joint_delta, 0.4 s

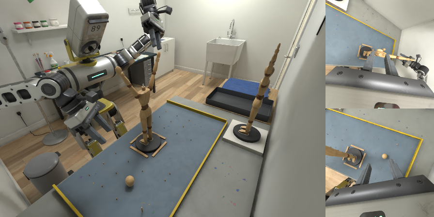R joints 127 65 -109 110 -76 69 11, 470 -244 276, 41 27 -87, 56 -83 0, 50. L joints 139 47 -88 98 -62 83 68, 418 130 490, 50 -41 -77, 0 -88 47, 29. Torso joints 395. Base. Camera 867 -454 643, -49 68 -55, 82 58 -2

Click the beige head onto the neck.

R403493417521378348552500 L511502507490511519496500 B500500500
